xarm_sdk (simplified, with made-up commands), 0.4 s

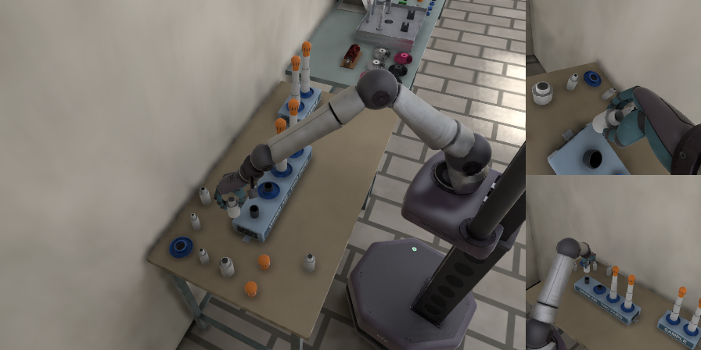R 583 447 907, 0 1 -100, 80 60 1, 32, tips 14 22 124, 26 69 125, 7 69 125, -10 42 57, -22 41 51. Base. Camera 15 886 1884, 44 -47 -77, -77 -64 -6
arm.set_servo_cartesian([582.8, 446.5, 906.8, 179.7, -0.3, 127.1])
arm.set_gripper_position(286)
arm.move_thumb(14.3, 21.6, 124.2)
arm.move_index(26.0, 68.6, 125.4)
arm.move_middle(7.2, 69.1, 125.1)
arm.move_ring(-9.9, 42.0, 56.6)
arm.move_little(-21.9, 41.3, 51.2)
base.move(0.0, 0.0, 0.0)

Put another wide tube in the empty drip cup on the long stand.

arm.set_servo_cartesian([573.5, 341.5, 925.0, 179.9, -0.3, 120.3])
arm.set_gripper_position(150)
arm.move_thumb(20.7, 66.6, 104.2)
arm.move_index(21.0, 43.3, 116.5)
arm.move_middle(5.2, 46.0, 115.1)
arm.move_ring(-9.9, 42.6, 55.9)
arm.move_little(-21.7, 41.9, 50.9)
